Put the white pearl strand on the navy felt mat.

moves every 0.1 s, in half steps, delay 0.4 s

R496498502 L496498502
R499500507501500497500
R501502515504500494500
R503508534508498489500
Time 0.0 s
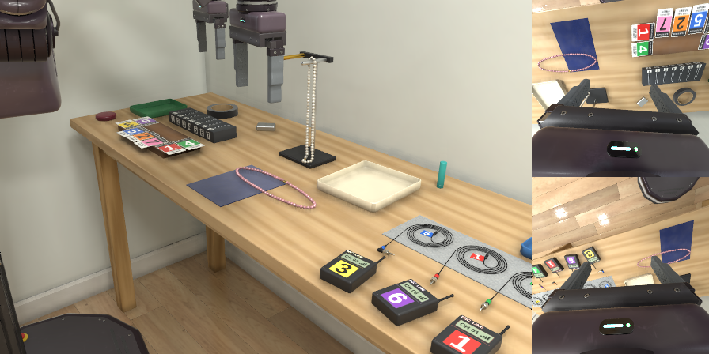C524 R500552454500600500453500588110e429473425 L468557569500600500453500588110e396481593

R504514556512496483490
R509518575516496477500
R513522589518496472491
R514524595519496471500
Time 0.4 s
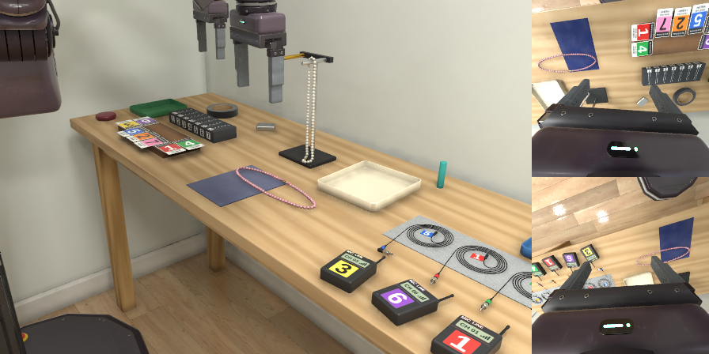C524 R501554458504600503452499588110e429475423 L468557569500600500453500588110e396481593

R515522597521494470492
R515522597520494468500
R514522595520494468491
R514520595521494470500 L496500500
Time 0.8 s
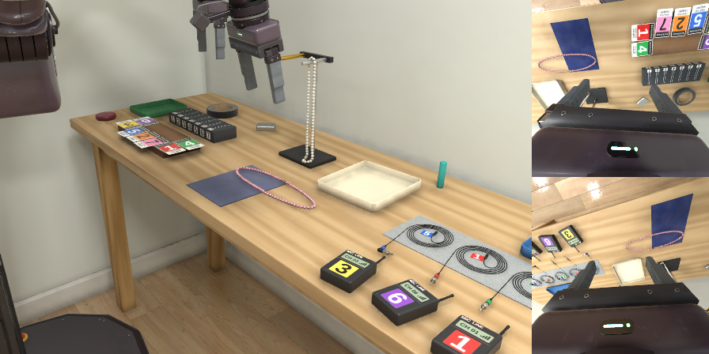C524 R504559476523596516449498586091e431483416 L468557569500600500453500588110e396481593

R514520595521494470491
R514522595521496470500
R516520594521496470491
R516518594520494468500
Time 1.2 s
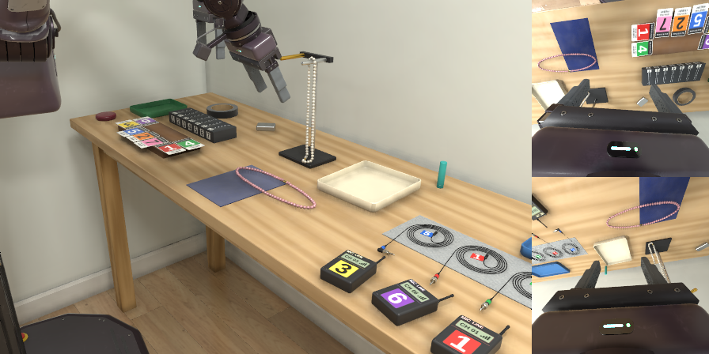C524 R508564497542585531445497583074e437489415 L468557569500600500453500588110e396481593

R514518595520494468494e553502559
R514518595520494468500e557508568
R516518594520494468500e559518574
R518516584519494471500e556524575
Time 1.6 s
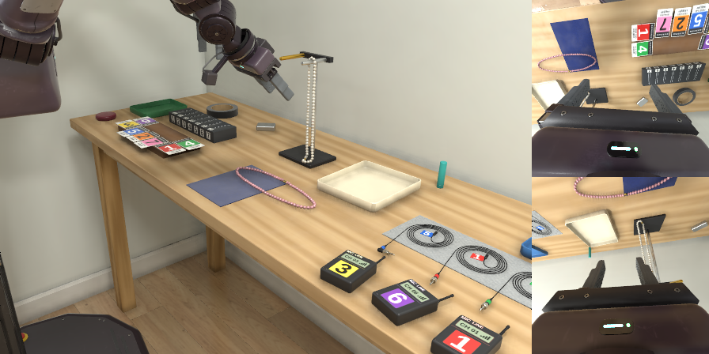C524 R512568518558568545441497581056e446490423 L468557569500600500453500588110e396481593

R517514574517494474500
R513508556513496481500
R508504536507498488500e525526534
R505500520505498491500e515520513
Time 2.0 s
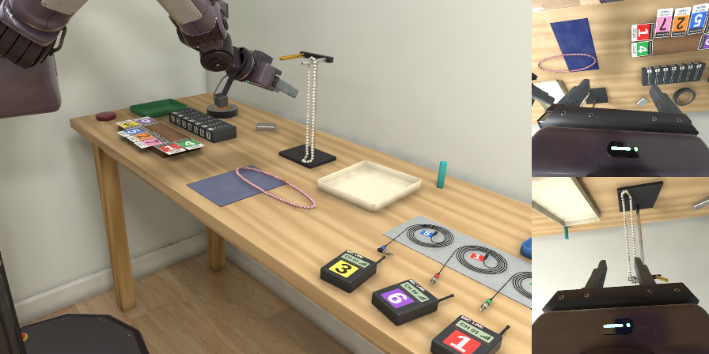C524 R516572538569546556438499578050e458493438 L468557569500600500453500588110e396481593

hold
hold
hold
hold
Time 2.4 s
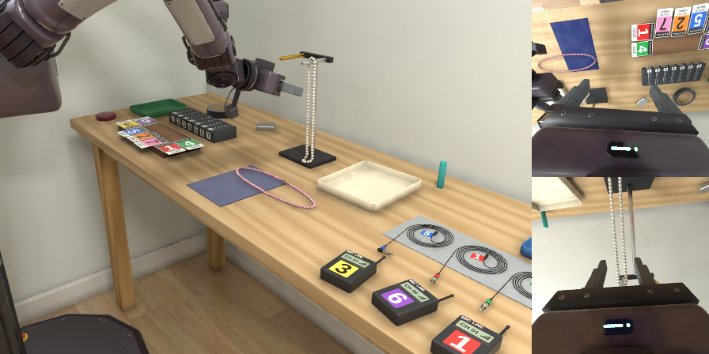C524 R519574547573534560437500577050e463497445 L468557569500600500453500588110e396481593

hold
hold
R496498502
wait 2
R498498501
R503498507
R511498515500500500493
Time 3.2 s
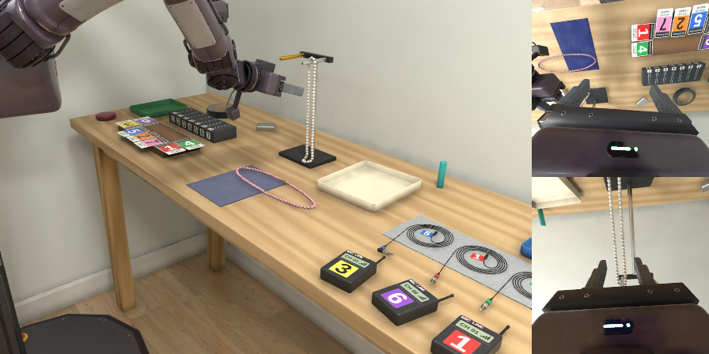C524 R519574547573534560436500577050e464498445 L468557569500600500453500588110e396481593

R525498526
R539498535500500500488
R543498539e515518537
R541498536500500500494
R530498526
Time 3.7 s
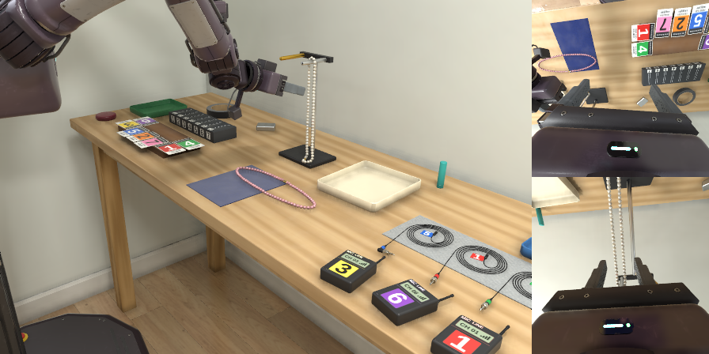C524 R522574549572534560436500577050e465498449 L468557569500600500453500588110e396481593

R517496516
R506496508 L496498500
hold
hold
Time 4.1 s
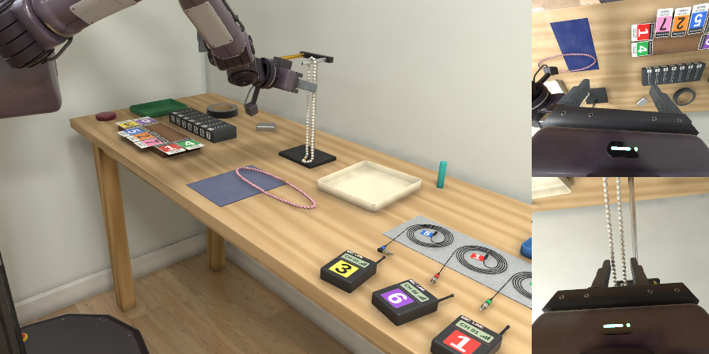C524 R531574557572534560436500577036e467501455 L468557569500600500453500588110e396481593

R496498500500500500464
hold
hold
hold
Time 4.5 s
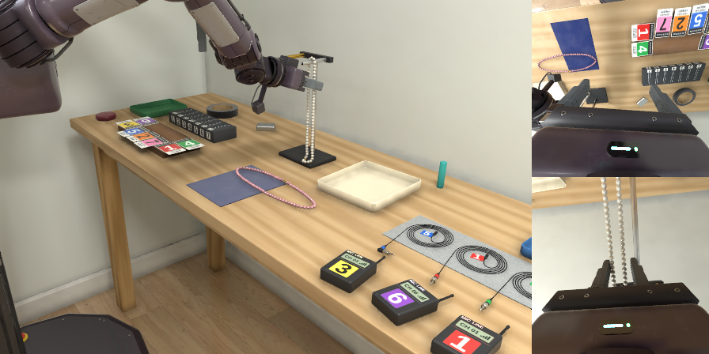C524 R533574559572534560436500577036e468502457 L468557569500600500453500588110e396481593

hold
hold
hold
hold
R495490498
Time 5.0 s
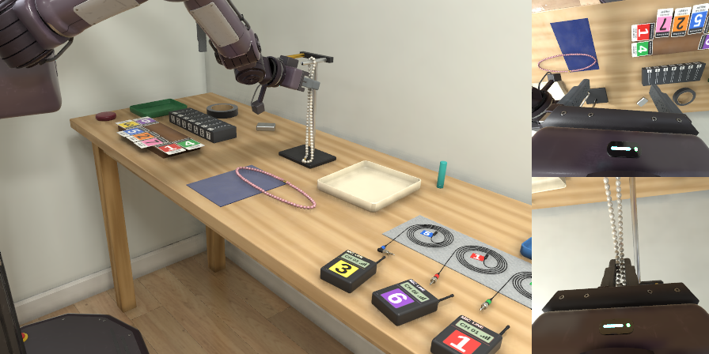C524 R533574559572534560436500577013e467502456 L468557569500600500453500588110e396481593

R490482494
R481476487
R474476482
R466484474
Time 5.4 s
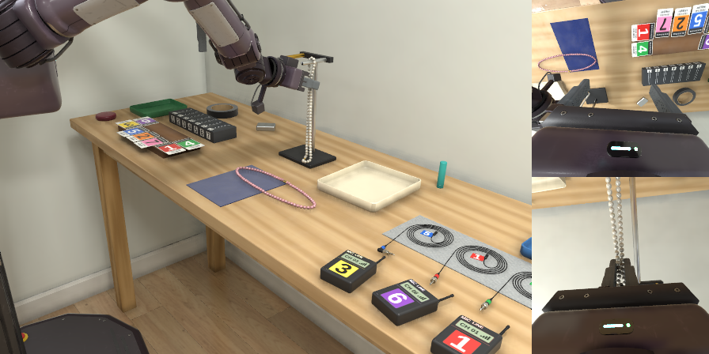C524 R533573559572534560436500577013e467501456 L468557569500600500453500588110e396481593

R458492467
R448496461
R441494455498498501500e480490454
R434482454495494503500
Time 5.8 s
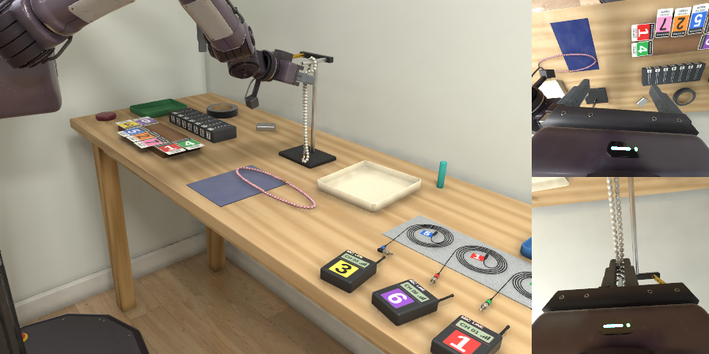C524 R528569554572534560436499577013e465499450 L468557569500600500453500588110e396481593

R426470456494492505500
R421462460490488507500
R420462463486484509500
R419464465485480511500
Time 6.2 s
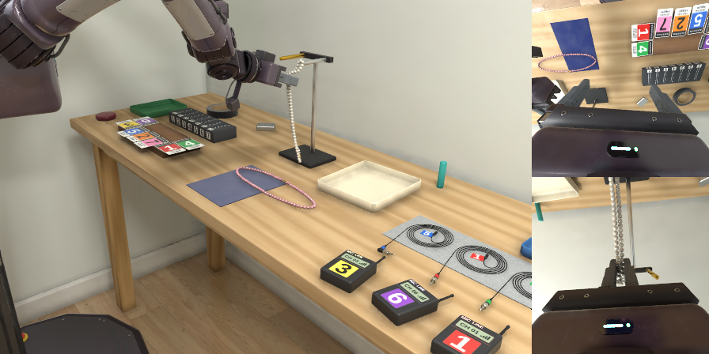C524 R513567544570537561434500575013e460497438 L468557569500600500453500588110e396481593

R417470466485478511500
R420482467484478512500
R427494468484478512500
R439498474484478512500e472522465
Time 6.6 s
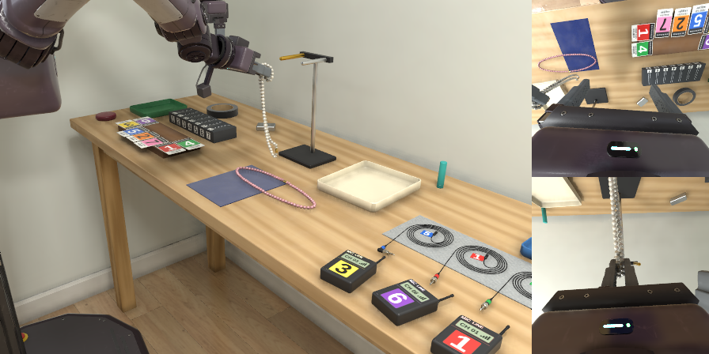C524 R498560536561545565426502567013e449497420 L468557569500600500453500588110e396481593

R449500476484480512500
R461500479485482511500
R470500483489484510500
R481500487492490506500
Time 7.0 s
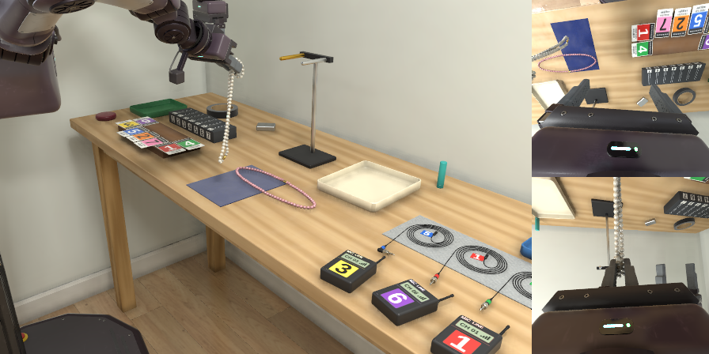C524 R483558529545557568416502554013e440504409 L468557569500600500453500588110e396481593

R489500492495494503500
R495498498496496502500
R496498500
hold
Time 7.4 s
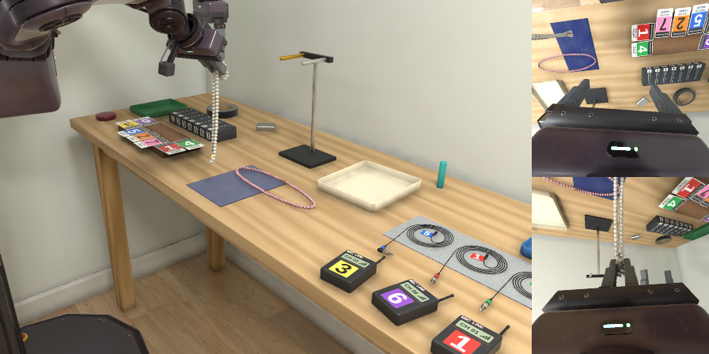C524 R477558525533566567410500544013e438507405 L468557569500600500453500588110e396481593

hold
hold
hold
R496504500
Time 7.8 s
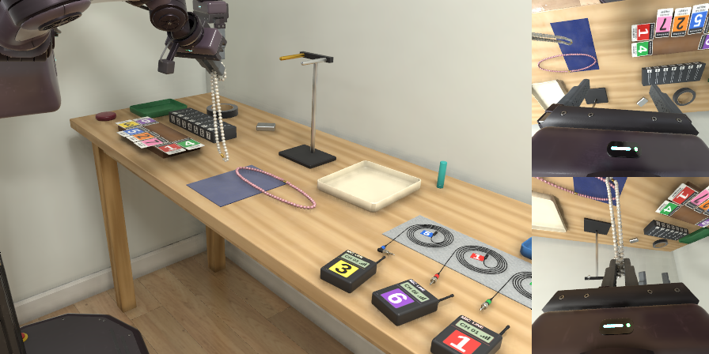C524 R476558525532567567410500543013e438507405 L468557569500600500453500588110e396481593

R495514498498500501500
R494526496495500503500
R495538498493498503500
R500548504493498503500
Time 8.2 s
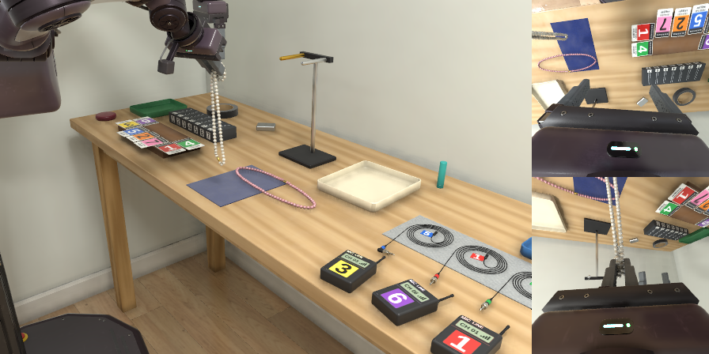C524 R476558525532567567410500543013e438507405 L468557569500600500453500588110e396481593

R508554512491500504500
R520554515489500505500
R530552512489500505500
R531550501491500504500
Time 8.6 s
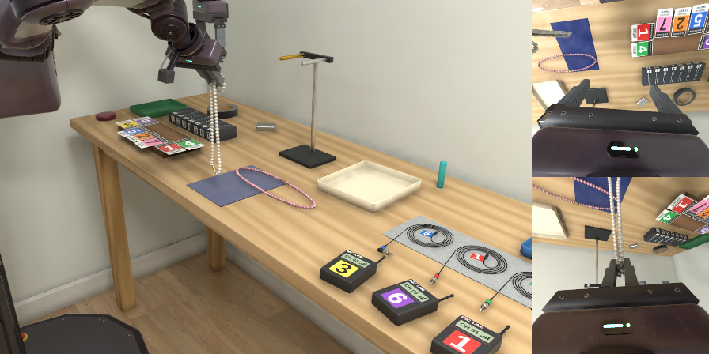C524 R476567525530571564410500543013e440504408 L468557569500600500453500588110e396481593

R531550485491500504500
R522550472489500505500
R512550465488498503500
R500550462488500503500
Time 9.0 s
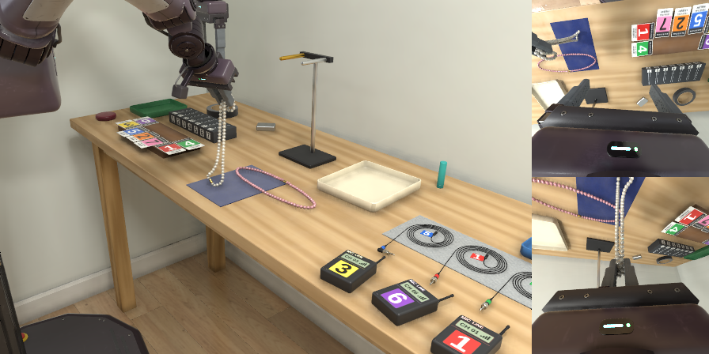C524 R482579527527577558410500543013e447496419 L468557569500600500453500588110e396481593

R487552464489500505500
R475552470489500505500
R466552476489500505500
R461552488489500505500
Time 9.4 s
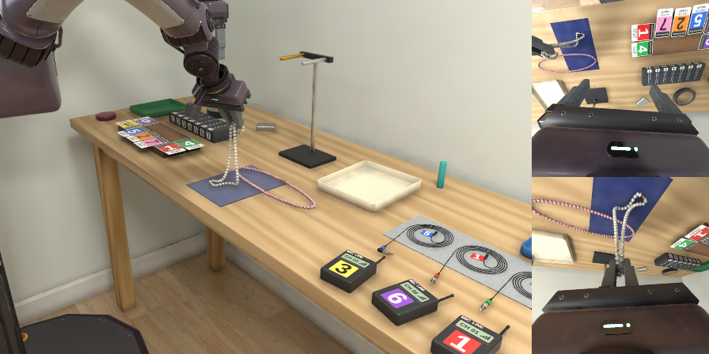C524 R486591520524582551410500543013e450497421 L468557569500600500453500588110e396481593

R460552499489500505500
R463550511488498503500
R467548520489498505500
R476544525
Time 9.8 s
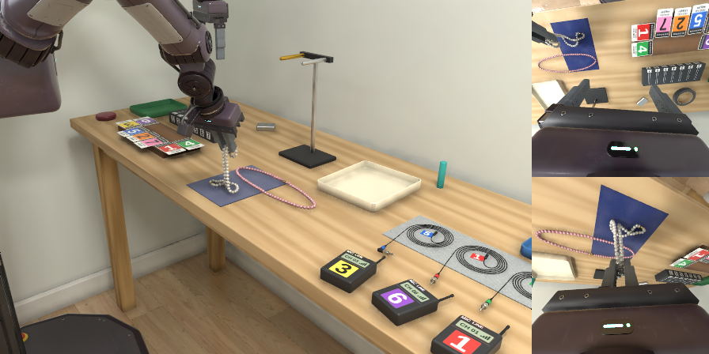C524 R480603515521587544410500543013e453499423 L468557569500600500453500588110e396481593

R484538527498500501500
R491532527
R496528524
R500520518
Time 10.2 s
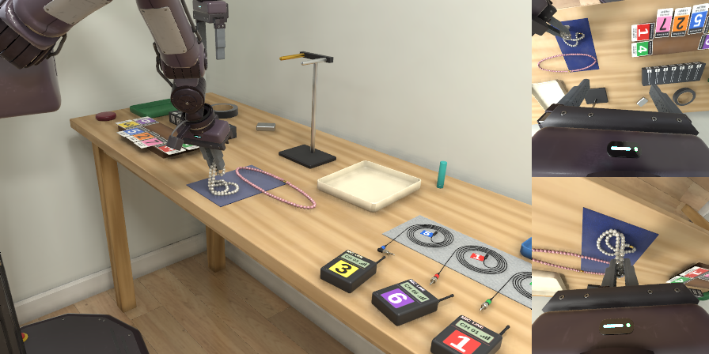C524 R473614519518591538410500543013e461499436 L468557569500600500453500588110e396481593

R501512511
hold
R498500501
hold
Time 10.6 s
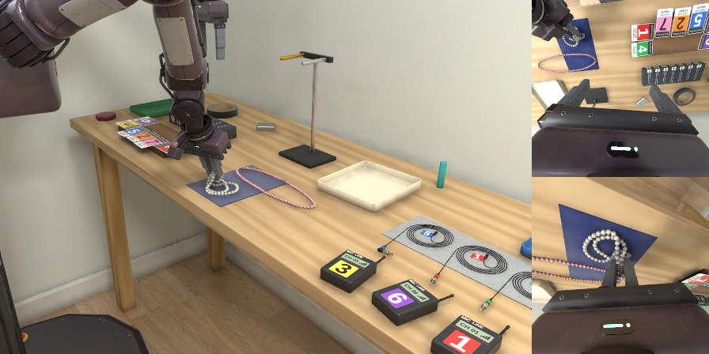C524 R473621523518591538410500543013e465503445 L468557569500600500453500588110e396481593

hold
R496498502500500500520
hold
hold
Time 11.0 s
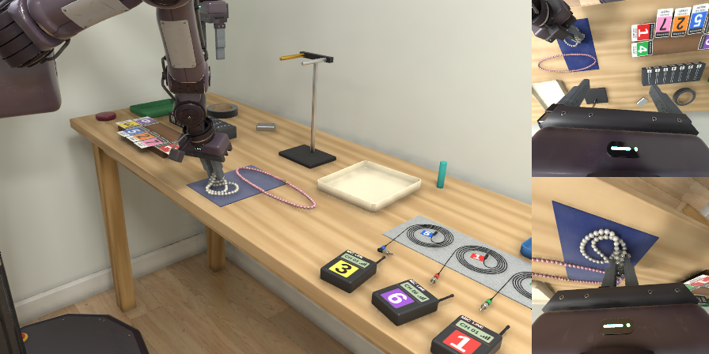C524 R473622524518591538410500543013e466503446 L468557569500600500453500588110e396481593

R497498499
hold
R497492499
R497480499
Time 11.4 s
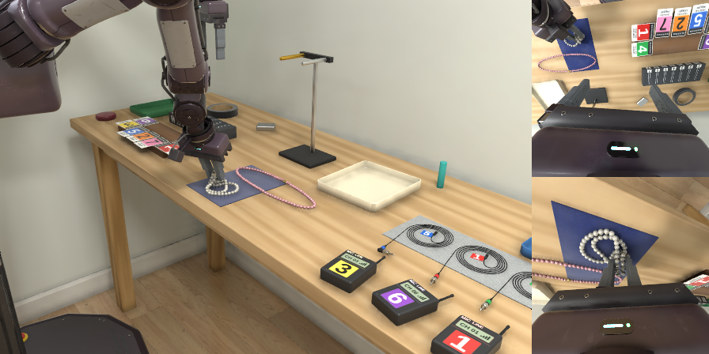C524 R473622524518591538410500543033e466503446 L468557569500600500453500588110e396481593

R496462497
R494442492499500498523
R490426483
R487414477500500500538e455460446
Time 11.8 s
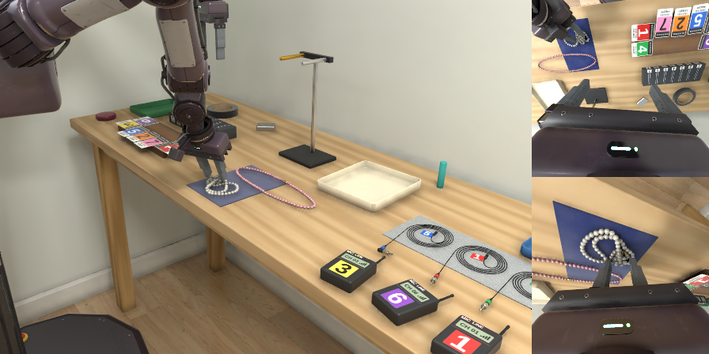C524 R473620524518591538410500543033e465502445 L468557569500600500453500588110e396481593

R486418476
R486432476500500500540
R489452481500500500533
R493470490
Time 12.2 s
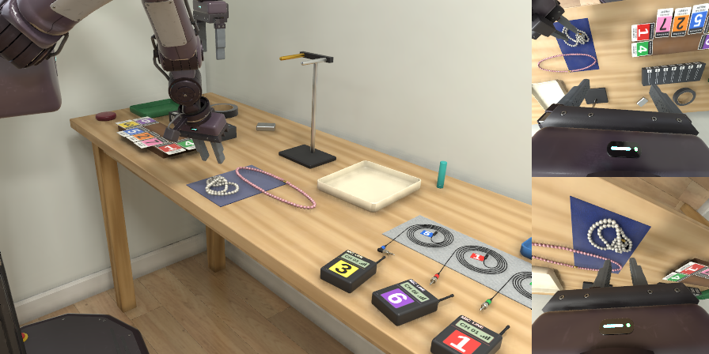C524 R471604521518591538410500543033e457495435 L468557569500600500453500588110e396481593

R496486495
hold
hold
hold
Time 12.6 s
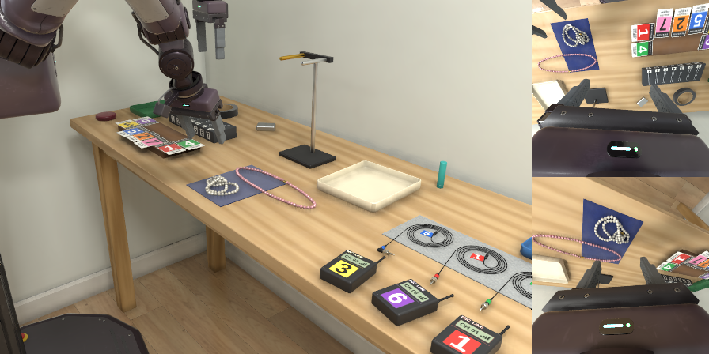C524 R469593516518590539409500543075e450492425 L468557569500600500453500588110e396481593

hold
hold
hold
hold
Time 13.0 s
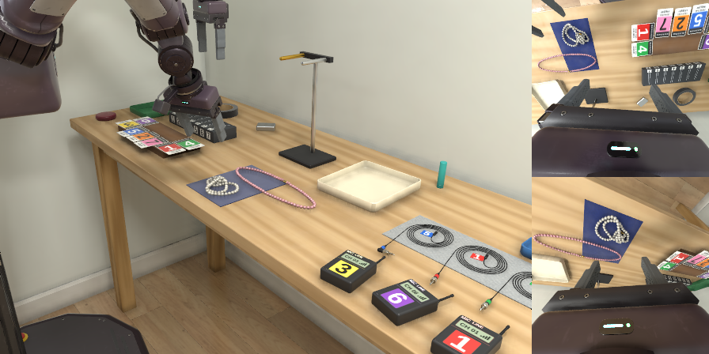C524 R469593516518591539409500543075e449492425 L468557569500600500453500588110e396481593

hold
hold
hold
hold
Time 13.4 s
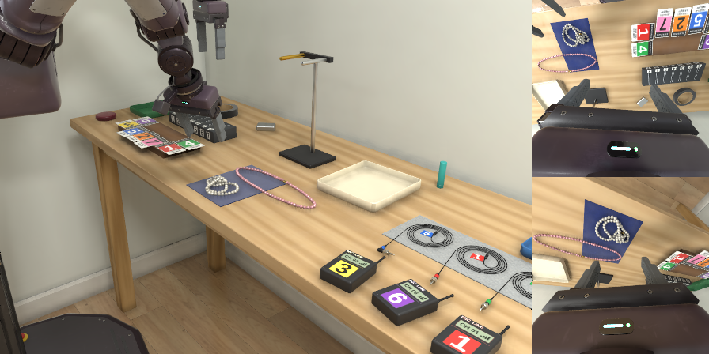C524 R469593516518591539409500543075e449492425 L468557569500600500453500588110e396481593

hold
hold
hold
hold
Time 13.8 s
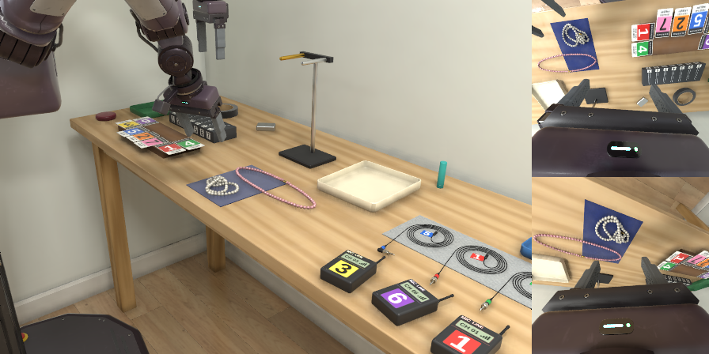C524 R469593516518591539409500543075e449492425 L468557569500600500453500588110e396481593

done
